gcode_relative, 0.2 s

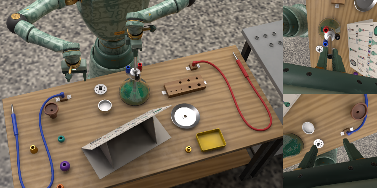R 464 -301 254, 1 0 -100, -22 -98 0, 68. L 469 -11 358, 1 1 -100, 99 -16 0, 13. Base. Camera 1534 -367 1719, -51 19 -84, 31 95 3

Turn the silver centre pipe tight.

T2 G91 G1 X0.3 Y-0.6 Z-0.1 A0.3 B0.2 C-24.8 S7.5
